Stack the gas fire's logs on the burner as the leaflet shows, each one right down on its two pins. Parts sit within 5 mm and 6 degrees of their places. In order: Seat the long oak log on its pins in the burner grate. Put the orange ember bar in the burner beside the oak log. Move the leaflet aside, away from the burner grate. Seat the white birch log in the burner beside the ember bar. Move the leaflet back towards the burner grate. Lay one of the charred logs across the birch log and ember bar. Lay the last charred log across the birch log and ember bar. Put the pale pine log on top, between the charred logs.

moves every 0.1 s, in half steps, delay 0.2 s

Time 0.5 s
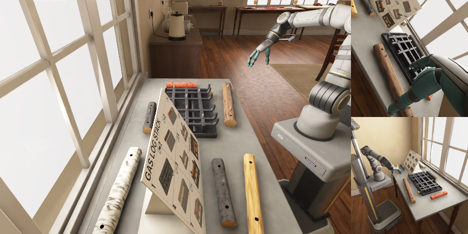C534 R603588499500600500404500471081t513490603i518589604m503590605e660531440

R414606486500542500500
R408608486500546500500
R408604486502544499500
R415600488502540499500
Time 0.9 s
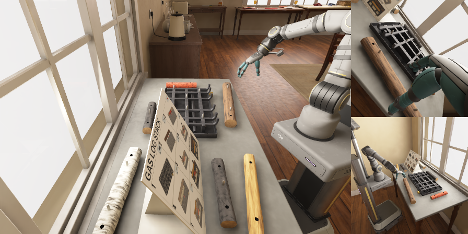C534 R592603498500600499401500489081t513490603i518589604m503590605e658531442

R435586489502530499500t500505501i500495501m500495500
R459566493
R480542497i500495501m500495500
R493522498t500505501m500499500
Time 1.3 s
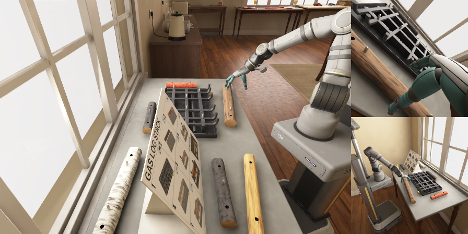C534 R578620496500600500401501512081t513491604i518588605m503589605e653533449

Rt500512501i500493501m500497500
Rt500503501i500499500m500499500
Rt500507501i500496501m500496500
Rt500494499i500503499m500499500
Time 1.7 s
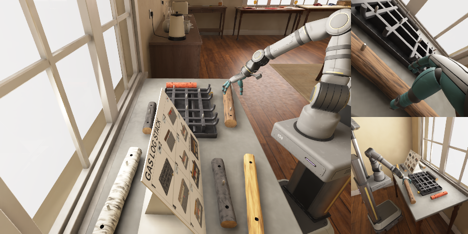C534 R576625495500600500401500515072t513498605i518582606m503584605e652534453

Rt500495499
Rm500501500
R497498499
R496498499
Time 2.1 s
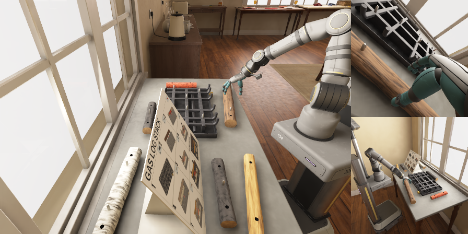C534 R576625495500600500401500515071t513498605i518581606m503582605e652534453

hold
hold
hold
R498502501
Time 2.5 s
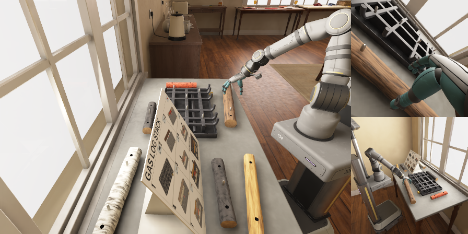C534 R576625495500600500401500515074t513496605i518582605m503582605e652534453

R494514513500502500500
R489530527t500502500i500496500m500497500
R488552536t500504500i500494500m500495500
R487566534i500494500m500495500
R490570525t500504500m500496500
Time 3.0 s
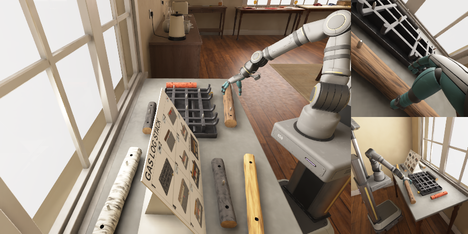C534 R575628498500600500401500516071t513497605i518580605m504581605e651536455

R494566513t500499500m500499500
R498552505t500507501i500494501m500497500
R498538501t500501500i500500501m500499500
R497522499501500502500t500503500i500497500m500498500
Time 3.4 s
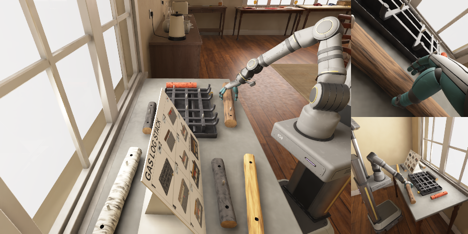C534 R573639502500600500401500516064t513500605i518576605m504577605e650542465

Rt500511500i500493500m500496500
Rt501521499i500486499m500493499
Rt500498499i500504499m500501500
Rt500495499i500507499m500504500
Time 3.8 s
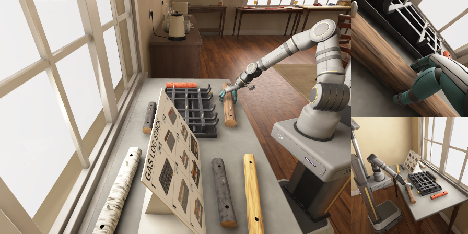C534 R573643502499600500401499516053t513506605i518570606m504573605e650545468

Rt500494499i500507500
Ri500504500
Rt500505500i500495500m500495500
Ri500495500m500495500
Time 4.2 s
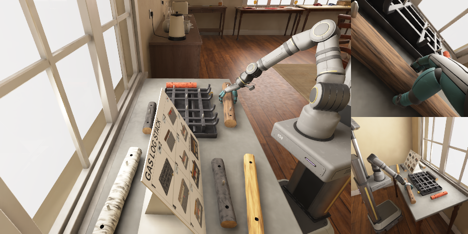C534 R573643502499600500401499516061t513503604i518577605m504575605e650545468

Ri500495500m500495500
Rt500501500i500495500m500495500
Ri500495500m499500500
Ri500499500
Rt500509500i500496500m500498500
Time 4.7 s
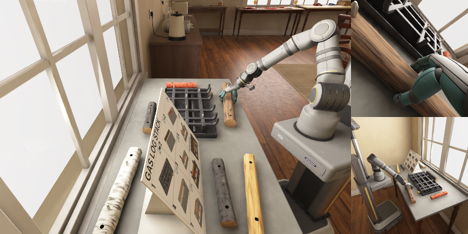C534 R573643502499600500401499516052t513506604i518570605m503571605e650545468

Rt501517498i500491499m501494499
Rt501522497i500487499m501492499
hold
R500496500t501522497i499485498m500491499
R498488501499500498500
R497472499
R497448497e489466464
R493424486e492454448
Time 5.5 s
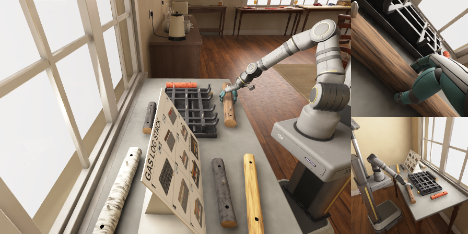C534 R573642502500600500401500516049t513508605i518569605m503570605e650545467

R484404467500498500500
R470404441500494500500
R458418413500490500500
R451438392499488498500
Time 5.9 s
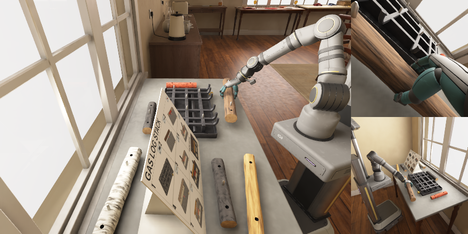C534 R572630499500600500401500516049t513508605i517569605m503570606e648537457

R445454384499488498500
R444462380500486500500
R443464378500486500500
R443462378500486500500e471478425
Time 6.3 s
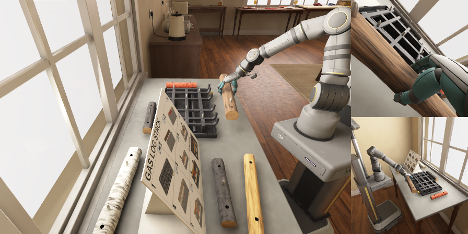C534 R565621485501600500401501510049t513508605i517569605m503570606e646532448

R444458380500486500500e470482417
R445454384498486501500e478488427
R448452389498486501500e491494450
R453454398498488501500
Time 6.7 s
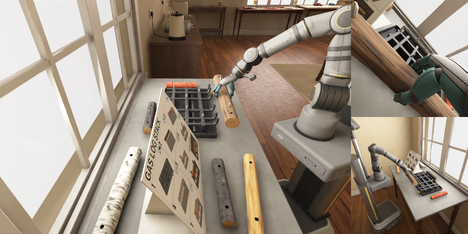C534 R556615465501600500400501502049t513508605i517569605m503570606e641528436

R458454411500490500500
R465458427500492500500
R475468449
R484478467
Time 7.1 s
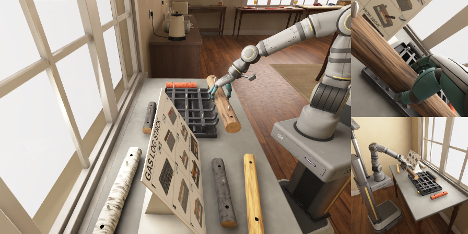C534 R548607446501600500400501495049t513508605i517569605m503570606e641527429

R492488484
hold
hold
hold
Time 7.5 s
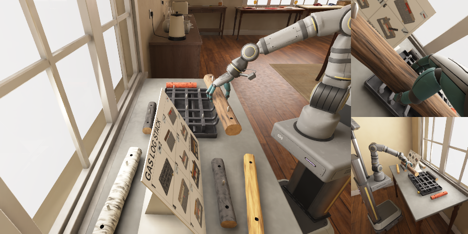C534 R545604441501600500400501494049t513508605i517569605m503570606e641527429

R500496500500498500500 B500498498
B501490492
B502477482
B503463470
